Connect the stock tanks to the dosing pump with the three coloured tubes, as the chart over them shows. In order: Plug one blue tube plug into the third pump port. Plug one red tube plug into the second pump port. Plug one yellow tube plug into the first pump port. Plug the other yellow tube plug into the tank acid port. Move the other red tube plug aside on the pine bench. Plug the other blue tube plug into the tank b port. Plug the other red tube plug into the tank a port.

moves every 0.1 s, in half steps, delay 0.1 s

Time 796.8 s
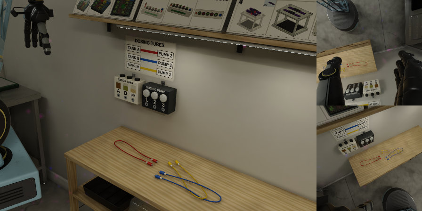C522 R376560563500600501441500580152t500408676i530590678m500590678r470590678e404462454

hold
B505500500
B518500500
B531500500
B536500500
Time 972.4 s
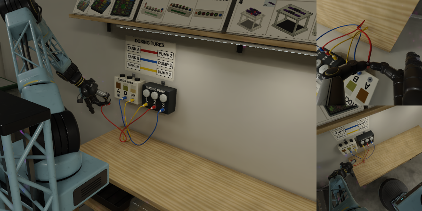C522 R437648630568569524431549552007t500482659i530608670m500512661r470599675e379524523

R537496557495496491500
R528496536499498494500
R514498514
R504498502
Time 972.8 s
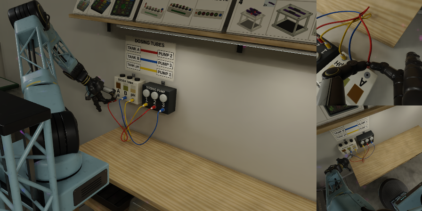C522 R442647636570567523432553551007t500482659i530608670m500512661r470599675e381530529

hold
hold
hold
R501490508500498500500
R500482516498498502500
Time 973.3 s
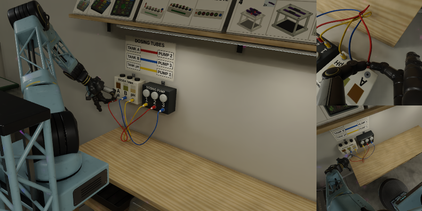C522 R442647637570567524432553551007t500482659i530608670m500512661r470599675e381530529

R502480518
R506482519
R506488517
R506494515
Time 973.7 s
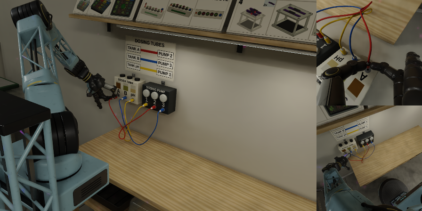C522 R442643641570568524431553550007t500482659i530608670m500512661r470599675e384529530

R509500511
R507500509
R505500507
R507500507
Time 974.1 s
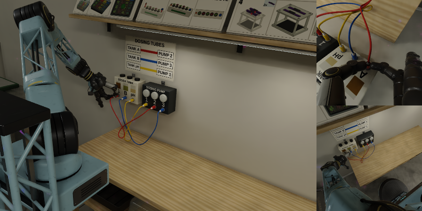C522 R443643643570568524431553550007t500482659i530608670m500512661r470599675e385530531

R509500507
R509502507
R509502509
R511502511
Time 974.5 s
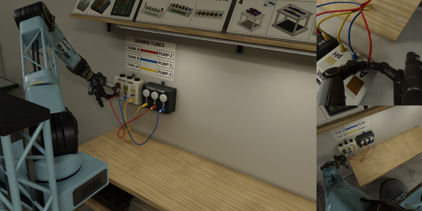C522 R444643643570568524431553550007t500482659i530608670m500512661r470599675e386531532

R513502512
R513502512
hold
hold
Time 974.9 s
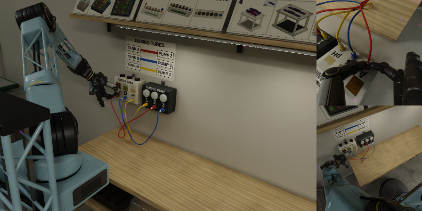C522 R445643644570568524431553550007t500482658i530608670m500512661r470599675e386531533

R505500505
R504500502
hold
R504500500
hold
